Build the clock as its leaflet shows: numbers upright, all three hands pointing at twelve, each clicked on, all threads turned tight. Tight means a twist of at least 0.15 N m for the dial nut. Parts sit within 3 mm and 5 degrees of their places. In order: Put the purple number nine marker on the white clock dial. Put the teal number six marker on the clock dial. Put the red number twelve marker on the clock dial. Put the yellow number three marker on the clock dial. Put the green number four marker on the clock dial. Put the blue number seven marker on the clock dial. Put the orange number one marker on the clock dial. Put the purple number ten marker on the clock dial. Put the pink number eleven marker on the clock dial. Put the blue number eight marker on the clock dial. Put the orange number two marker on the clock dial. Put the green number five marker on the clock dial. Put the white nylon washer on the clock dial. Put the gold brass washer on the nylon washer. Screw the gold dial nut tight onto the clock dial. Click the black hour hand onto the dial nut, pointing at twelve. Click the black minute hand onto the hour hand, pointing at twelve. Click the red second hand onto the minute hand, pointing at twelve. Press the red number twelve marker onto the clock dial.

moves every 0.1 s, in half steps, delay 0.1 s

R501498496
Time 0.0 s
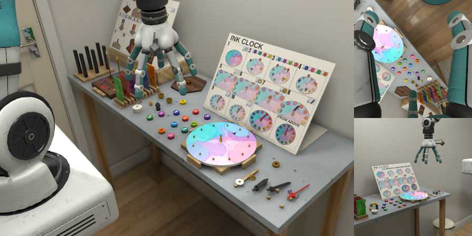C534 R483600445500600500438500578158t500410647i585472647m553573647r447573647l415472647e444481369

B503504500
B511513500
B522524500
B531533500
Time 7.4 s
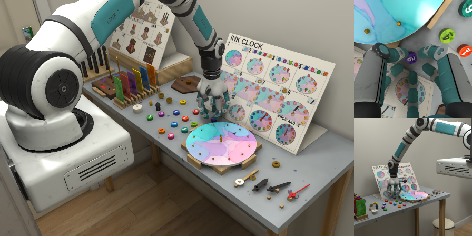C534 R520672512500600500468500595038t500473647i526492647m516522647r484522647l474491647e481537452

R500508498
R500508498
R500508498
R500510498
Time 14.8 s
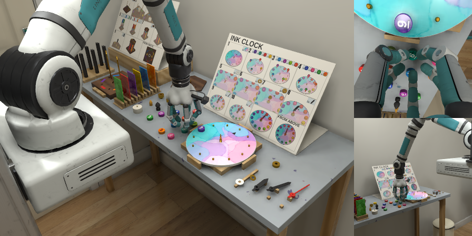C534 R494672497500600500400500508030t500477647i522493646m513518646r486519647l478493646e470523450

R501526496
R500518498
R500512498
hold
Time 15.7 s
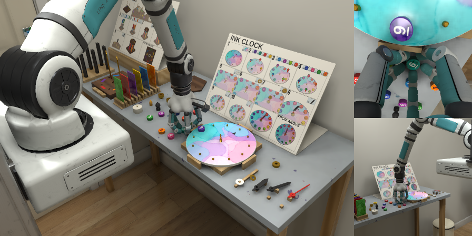C534 R494677497500600500400500508026t500480647i520493647m513517646r488517647l479493646e471526452

Ri495502500m497496500l505501500
Rt500506497i492502496m496494496r505493496l507502496
Rt500515491i478507486m487483486r513482486l520506486
Rt500524484i468510474m481474475r520473475l531510475
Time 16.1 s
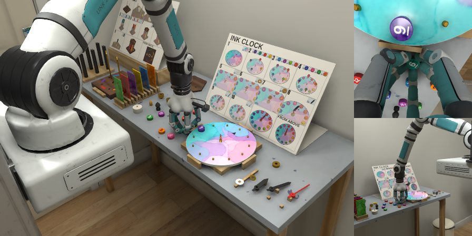C534 R494677497500600500400500508021t500482647i517494648m511515647r489515647l483494647e471526452

Rt500525483i466511472m480472473r521471473l533511473
R498498498i467511473m480473474
Rm480474475l532510474
Ri468511474
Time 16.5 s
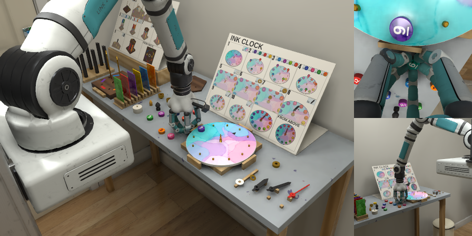C534 R494677497500600500400500508018t500483646i516495646m510514646r490514646l484495646e471526452

hold
R500496498
R501480496
R501464492
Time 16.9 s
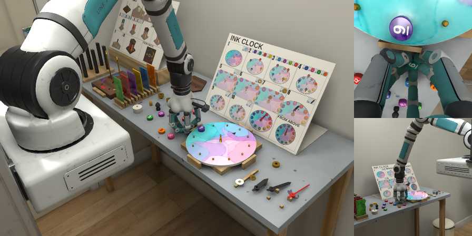C534 R494676497500600500400500508018t500483646i516495646m510514646r490514646l484495646e471525452

R508452471500494498500
R515450444500488500500
R521464421500484500500
R526482407500480500500
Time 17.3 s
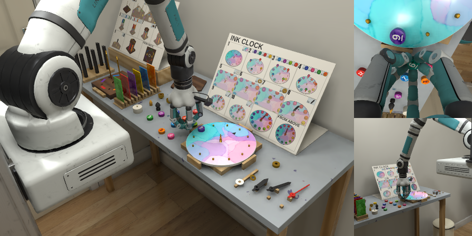C534 R497667487500600500400500500018t500483646i516495646m510514646r490514646l484495646e472515444

R529492402500478500500
R529496402500478500500
R523500409500478500500
R521502419500478500500
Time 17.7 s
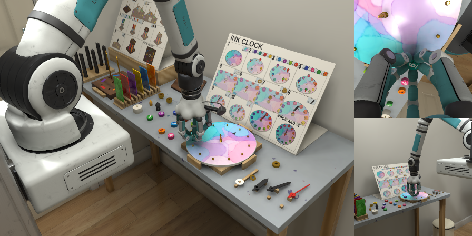C534 R503666466500600501401500484018t500483646i516495646m510514646r490514646l484495646e478510435

R516506436498480500500
R513510454498486500500
R507508475500492500500
R502502490
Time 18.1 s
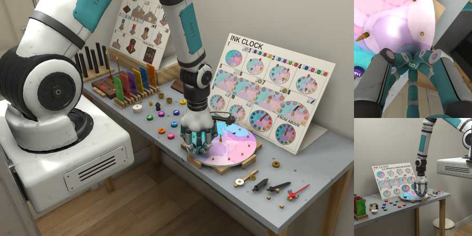C534 R506668456500600500404500473018t500483646i516495646m510514646r490514646l484495646e482510431

hold
hold
R500502498
R500506498
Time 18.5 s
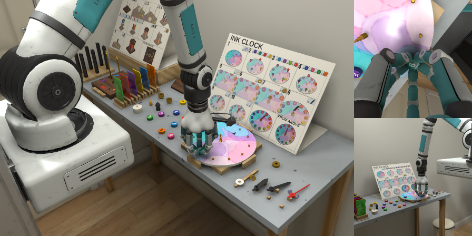C534 R506669456500600500404500473018t500483646i516495646m510514646r490514646l484495646e482510431

R500510498
R500512498
R500512498i468511474m481473475r520472475
R500512498
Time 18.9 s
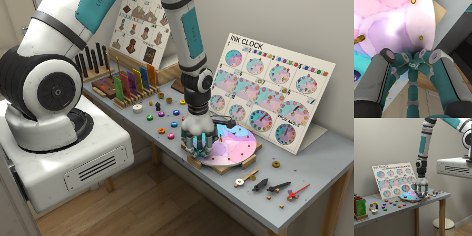C534 R506671456500600500404500473018t500484646i516495646m510514646r490514646l484495646e484512432

R498514498
R498518498
hold
hold
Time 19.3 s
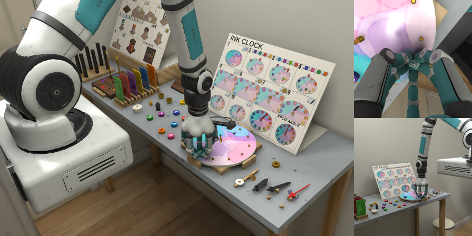C534 R506671456500600501404500473018t500484646i516495646m511514646r490514646l484496645e484513433

hold
R498506498t500512493i482506489m489485489r511484489l517505489
R498496498t500499500i499500500m500499500r500499500l501500500
R500494498i501500500m500501500r500501500l499500500
R500494498
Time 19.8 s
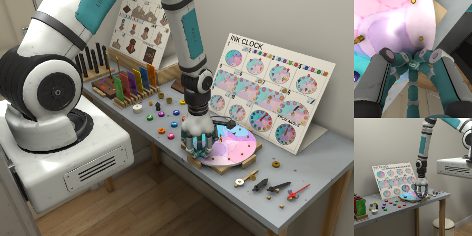C534 R506671456500600500404500473022t500482646i518494647m512515646r489516647l482495646e483512432

R500480502t500500499i500500499m500500499r500500499l500500499
R498464510500502500500t500499499i500500499m500500499r500500499l500500499
R498460540500512500500t500497499i502499499m501502499r498502499l498499499
R499468571500526500500t500496500i504499500r497503500l496498500
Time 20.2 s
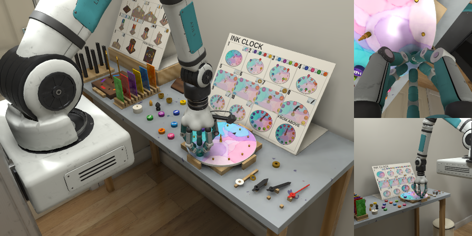C534 R506665460500600500403500476023t500481645i518494646m512516646r489516646l482495645e480509431

R499482593500538500500t500496501m502503501l496498501
R499492604500546500500i502499501
R498496607500550500500r499501501
R498498607500550500500
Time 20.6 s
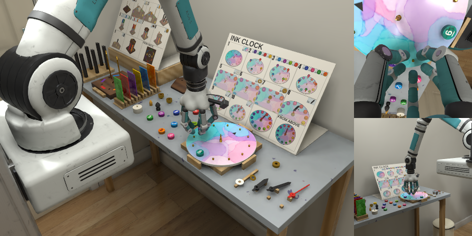C534 R506663483500600500400500509030t500477646i522493647m514519646r487519646l479493646e476513440

R498500606502550500500
R498498606502550500500
R498498607502550500500
R498500606500550500500
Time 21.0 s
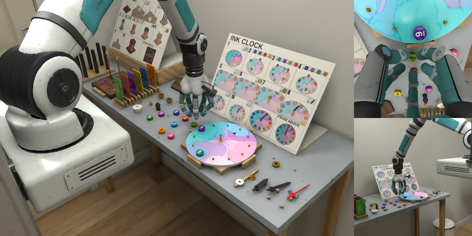C534 R506663507500600500411500545031t500477646i522493647m514519646r486519647l478493646e473523449

R500508598500550500500
R499516583502548498500
R499526557502542498500
R498530530502534500500
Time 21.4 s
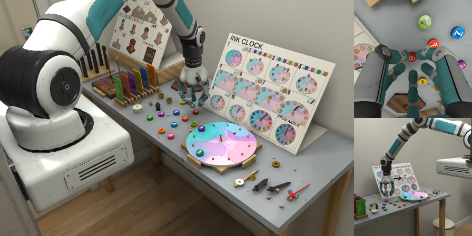C534 R505667525500600499432501573031t500477646i522493647m514519646r486519647l478493646e472536457

R500520510502518500500
hold
hold
hold
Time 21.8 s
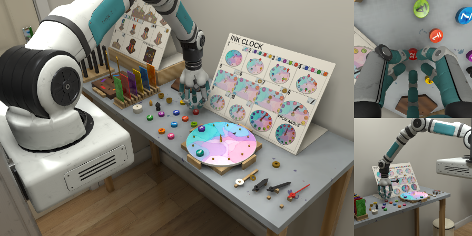C534 R505670527500600500438500578031t500477646i522493647m514519646r486519647l478493646e472539458

R500512498
R501526496
R499530496
R498526498
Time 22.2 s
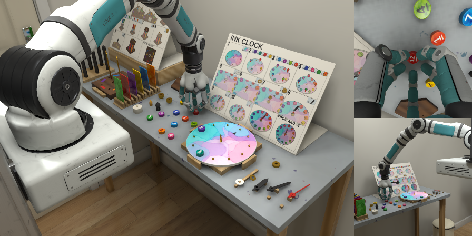C534 R505674527500600500438500578031t500477646i522493647m514519646r486519647l478493646e472543459

R498520498
R500510498
R501504496
hold
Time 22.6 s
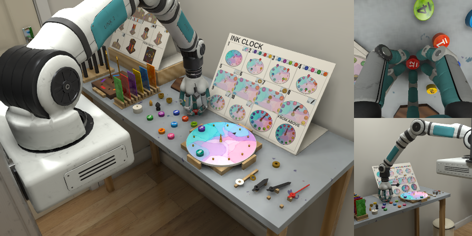C534 R505678527500600500438500578031t500477646i522493647m514519646r486519647l478493646e473545459

hold
Rt500501501i498501500m499499500r501498500l500500501
Rt500504501i495502500m497496500r503495500l504501501
Rt500508500m495493500r505493500l507502500
Rt500506500i495502500m497496500r503496500l505502500
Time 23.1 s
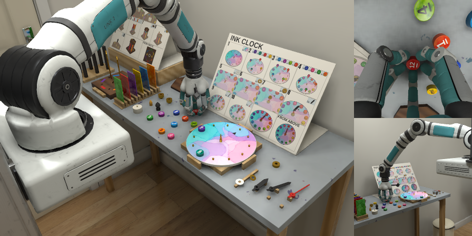C534 R505677526500600500438500578024t500480647i519494647m512516647r488516647l481494647e473545459

Ri494502500m497496500r502497500l506502500
Rt500506496i491503495m495493495r505493495l508502495
Rt500516490i479507486m487482486r514481486l521507486
Rt500524483i468510474m480472474r521472474l532510474
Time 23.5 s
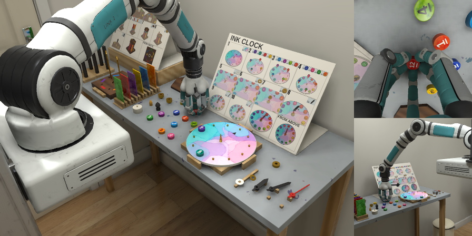C534 R505678526500600500438500578020t500483647i517495647m510514647r489515647l483495647e473545459

Rt500525483i467510473m479472473r521471473l533511473
Rm480472474
Rl532510474
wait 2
R500480498
R503462494
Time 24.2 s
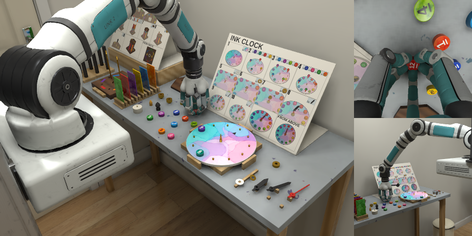C534 R505677526500600500438500578018t500484646i516495646m510514646r490514646l484495646e473544459

R519450477502490500500
R537450454500478500500
R555464437500470500500
R565480427500464500500
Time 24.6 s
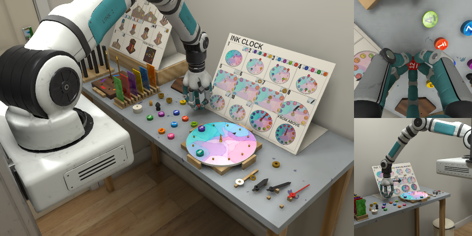C534 R511668520500600500430500571018t500484646i516495646m510514646r490514646l484495646e476534454

R570492422500462500500
R570496422500460500500
R568498421500460500500
R568498421500460500500
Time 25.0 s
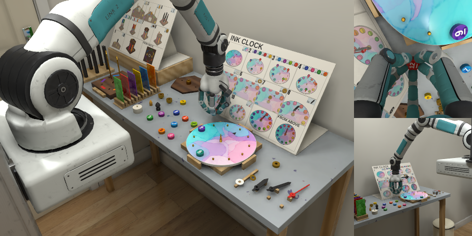C534 R526667504499600501412499548018t500484646i516495646m510514646r490514646l484495646e485530445

R563500426498460498500
R555502435498462498500
R542506451500466500500
R529510463500474500500
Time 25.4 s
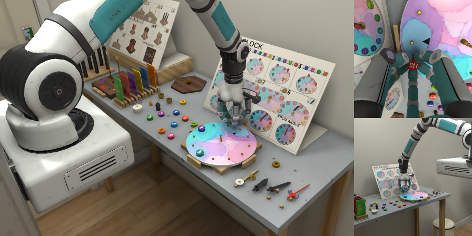C534 R539667489500600500402500521018t500484646i516495646m510514646r490514646l484495646e492529439

R516506479500486500500
hold
hold
hold
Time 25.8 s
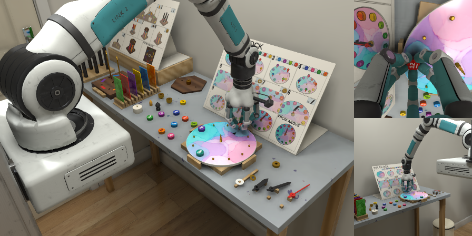C534 R542668486499600500401499511018t500484646i516495646m510514646r490514646l484495646e493530438

R498502498500500498500
R498506498
R498510498
R500512498
